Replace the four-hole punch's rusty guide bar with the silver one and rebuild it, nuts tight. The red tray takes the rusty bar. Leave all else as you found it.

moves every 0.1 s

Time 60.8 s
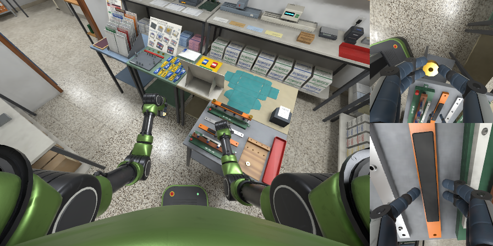C560 R561733356500600499448499414038t500471645i512527647m488527647e551658258 L458698379500600500537500593018t500519645i512485647m488483646e443652277

R511460459t500499500i500502500m500502500
R514462449
R516464442
R517466441
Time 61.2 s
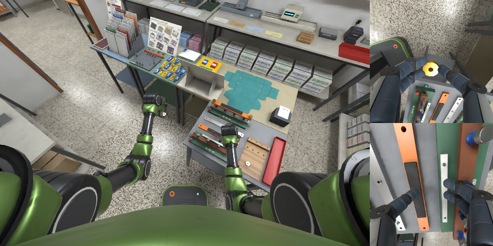C560 R565720341500600500448500414041t500471645i512529647m488529647e550659242 L458698379500600500537500593018t500519644i512485647m488483646e443652278

R516467442
R515471445t500499500
R513485452
R511503461
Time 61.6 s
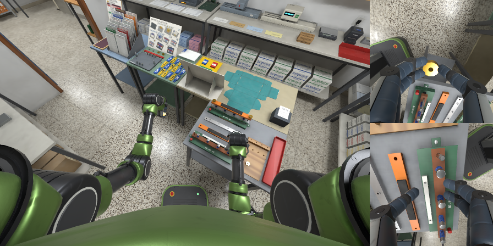C560 R570713324500600500448500414042t500470645i512529647m488529647e548657225 L458698380500600500537500593018t500519644i512485647m488483646e443652278

R507522474
R504534486
R501535494
R500529498
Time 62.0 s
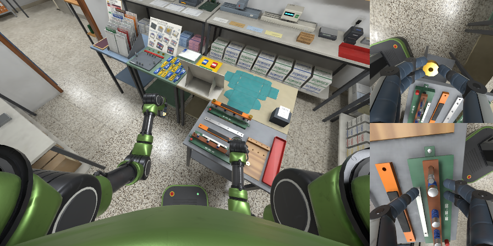C560 R571723319500600499448499414042t500470645i512529647m488529647e546656220 L458698380500600500537500593018t500519644i512485647m488483646e443652278

R500517499
hold
hold
hold
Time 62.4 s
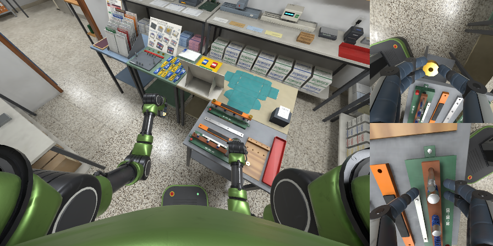C560 R571726319500600499448499414042t500470645i512529647m488529647e546656220 L458698380500600500537500593018t500519644i512485647m488483646e443652278

hold
R500500499
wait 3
R500500499
hold
hold
Rt500504500i500495500m500495500
hold
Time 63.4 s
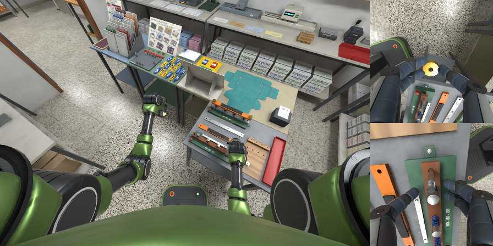C560 R571726319500600499448499414041t500470645i512528647m488528647e546657220 L458698380500600500537500593018t500519644i512485647m488483646e443652278

Rt500504500i500495500m500495500
Rt500504500i500495500m500495500
Rt500504500i500495500m500495500
Rt500504500i500495500m500495500
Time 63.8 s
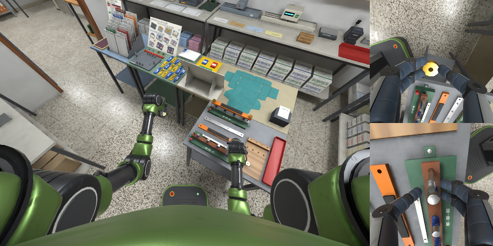C560 R571726319500600499448499414029t500476645i512522647m488522647e546657220 L458698380500600500537500593018t500519644i512485647m488483646e443652278

Rt500504500i500495500m500495500
Rt500504500i500495500m500495500
Rt500504500i500495500m500495500
Rt500504500i500495500m500495500
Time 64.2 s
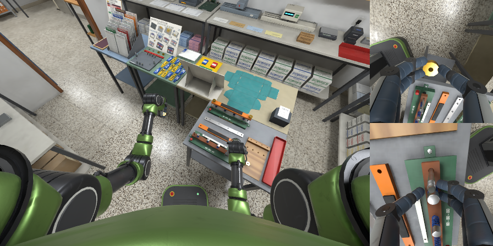C560 R571726319500600499448499414019t500480645i512516647m488516647e546657220 L458698380500600500537500593018t500519644i512485647m488483646e443652278

Rt500504500i500495500m500495500
Rt500504501i500495500m500495500
Rt500504501i500494500m500495500
Rt500504500i500499500m500495500
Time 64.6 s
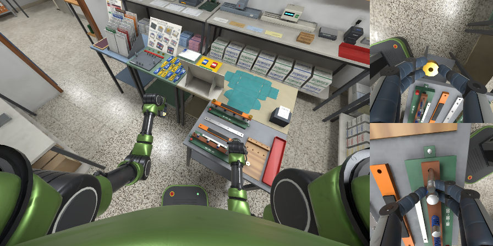C560 R571726319500600499448499414011t500484646i512512647m488512647e546657220 L458698380500600500537500593018t500519644i512485647m488483646e443652278

Rt500502499i500498499m500498499
Rt500505497i500495497m500496497
Rt500508496i500492497m500494497 Lt500490497i500508497
Ri500493497
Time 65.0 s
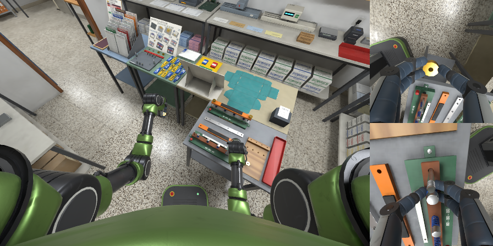C560 R571726319500600499448499414008t500485645i512511647m488511646e546656220 L458698380500600500537500593018t500519645i512485647m488483646e443652278

R500495500t500508497m500494498
R500488500
R500479499
R500472499
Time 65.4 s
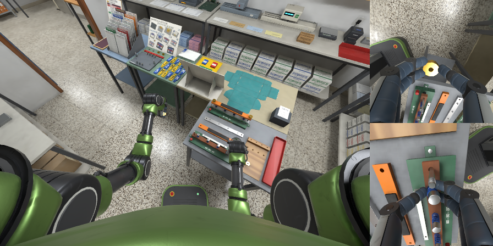C560 R571723319500600499448499414008t500486645i512511647m488511646e546656220 L458698380500600500537500593018t500520645i512485647m488483646e443652278

R500467499
R500465499
R503467504
R509472512
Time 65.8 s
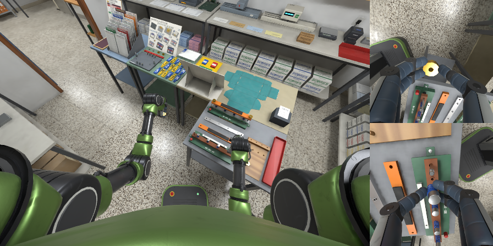C560 R572713320500600499448499414008t500486645i512511647m488511646e546656220 L458698380500600500537500593018t500520645i512485647m488483646e443652278

R516483523
R522497532
R526510538
R528517541
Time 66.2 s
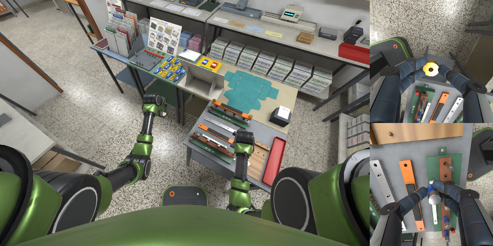C560 R577709327500600499448499414008t500486645i512511647m488511646e547658230 L458698380500600500537500593018t500520645i512485647m488483646e443652278

R529519543
R530519543
R530519544
R530519544
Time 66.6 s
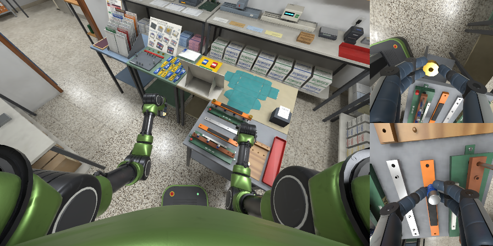C560 R587717343499600499448499414008t500486645i512511647m488511646e552659246 L458698379500600500537500593018t500520645i512485647m488483646e443652278

R529519543
R528518542
R525516536
R520512529
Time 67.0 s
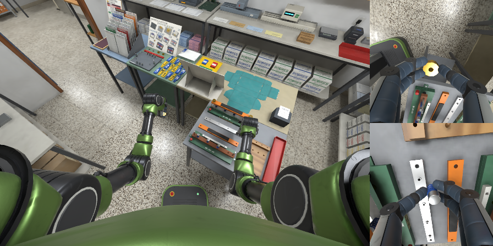C560 R597723357500600499448499414008t500486645i512511647m488511646e558657261 L458698379500600500537500593018t500520645i512485647m488483646e443652277

R513508519
R507503510
hold
hold
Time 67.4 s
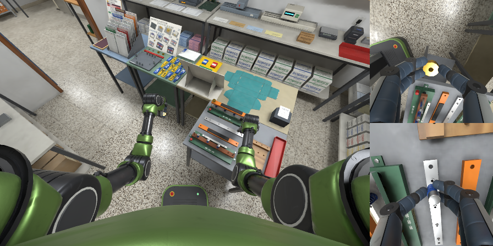C560 R600725362500600499448499414008t500486645i512511647m488511646e560655267 L458698379500600500537500593018t500520645i512485647m488483646e443652277

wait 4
R499499499
hold
hold
R498503498
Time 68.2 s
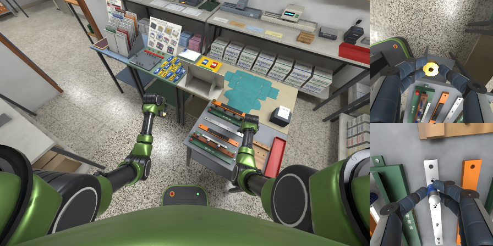C560 R600725362500600499448499414008t500486645i512511647m488511646e560655267 L458698379500600500537500593018t500520645i512485647m488483646e443652277

R498507498
R498511498
R499511499
R499510499
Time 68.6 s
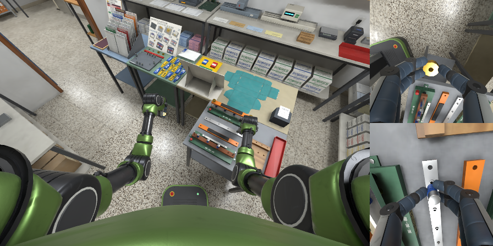C560 R600729362500600499448499414008t500486645i512511647m488511646e560655268 L458698379500600500537500593018t500520645i512485647m488483646e443652277

R499509499
R499508499
R500508499
R500508499
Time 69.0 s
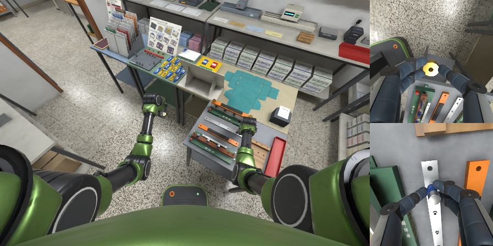C560 R600732361500600499448499414008t500486645i512511647m488511646e560655268 L458698379500600500537500593018t500520645i512485647m488483646e443652277

R500508499
R500507499
R499507499
R499505499
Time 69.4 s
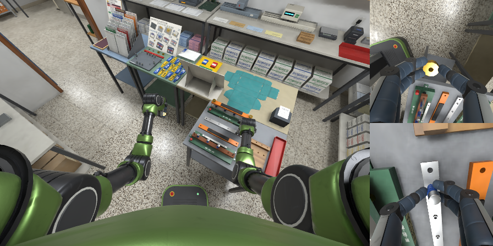C560 R600735362500600499448499414008t500486645i512511647m488511646e561654269 L458698379500600500537500593018t500520645i512485647m488483646e443652277

hold
hold
hold
Ri500493497m500493497
hold
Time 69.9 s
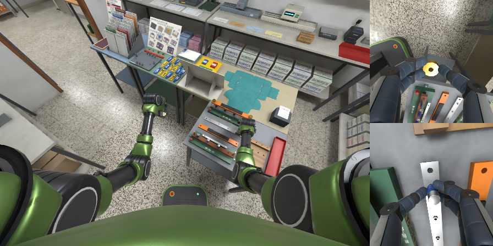C560 R600735362500600499448499414008t500486645i512511646m488511646e561654269 L458698379500600500537500593018t500520645i512485647m488483646e443652277

Rt500503499i500496499m500496499
R500498499t500501500i500500501m500500501
R500497499t500499500i500502500m500502500
R500496499t500497500i500503500m500503500
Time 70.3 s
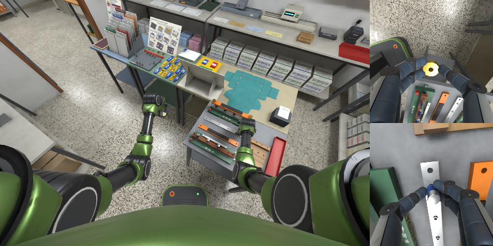C560 R600735362500600499448499414010t500485645i512512647m488512647e561654269 L458698379500600500537500593018t500520645i512485647m488483646e443652277

R500491499t500496500i500504499m500504499
R499483499t500493500i500509500m500509500
R497471497
R493459494t500497500i500505500
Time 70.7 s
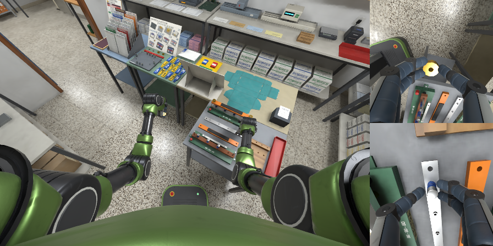C560 R599731361500600499448499414023t500479645i512519647m488519647e560655268 L458698379500600500537500593018t500520645i512485647m488483646e443652277

R484454488m500502500
R471457479
R460463471
R453468465
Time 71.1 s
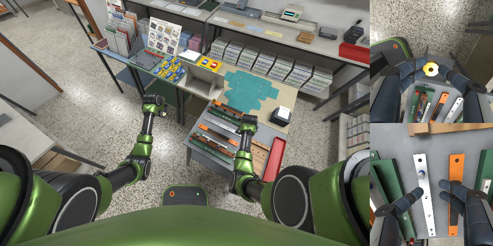C560 R592717356500600500448500414026t500478645i512521647m488521647e556657259 L458698379500600500537500593018t500520645i512485647m488483646e443652277

R449470463
R448471462
R448471462
R448471462
